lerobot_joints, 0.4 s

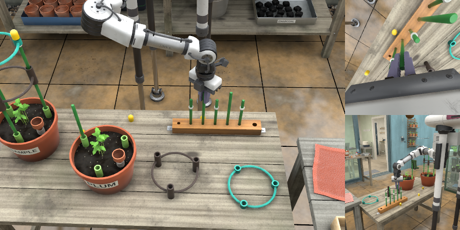R joints 23 91 -111 123 79 -72 131, 551 229 182, 0 0 -100, 50 87 0, 10. Torso joints 668. Base. Camera 1510 331 1218, -63 -15 -76, -20 98 -3
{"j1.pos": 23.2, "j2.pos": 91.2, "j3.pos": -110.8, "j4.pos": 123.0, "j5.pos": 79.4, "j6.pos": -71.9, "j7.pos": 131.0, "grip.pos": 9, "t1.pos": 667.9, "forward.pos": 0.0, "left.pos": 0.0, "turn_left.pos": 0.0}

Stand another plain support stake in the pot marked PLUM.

{"j1.pos": 24.2, "j2.pos": 93.2, "j3.pos": -106.9, "j4.pos": 124.6, "j5.pos": 83.0, "j6.pos": -74.2, "j7.pos": 130.6, "grip.pos": 0, "t1.pos": 667.9, "forward.pos": 0.0, "left.pos": 0.0, "turn_left.pos": 0.0}
